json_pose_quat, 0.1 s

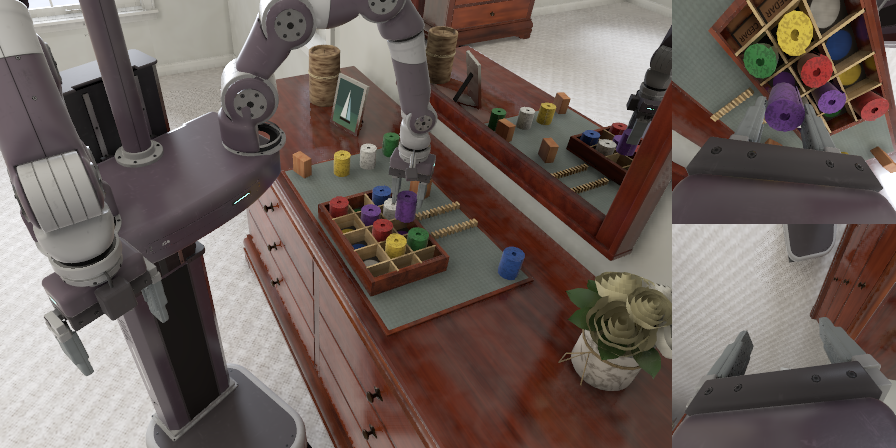R 319 -262 361, 0 0 -100, 0 100 0, 94. L 284 457 140, 0 1 -100, -94 -34 -1, 49. Base. Camera 761 -384 877, -48 58 -65, 76 65 2
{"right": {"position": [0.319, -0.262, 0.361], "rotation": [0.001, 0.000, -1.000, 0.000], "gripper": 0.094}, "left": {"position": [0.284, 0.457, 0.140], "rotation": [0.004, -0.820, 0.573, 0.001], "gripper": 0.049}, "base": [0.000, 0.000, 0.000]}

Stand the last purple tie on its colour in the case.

{"left": {"position": [0.284, 0.456, 0.129], "gripper": 0.043}}
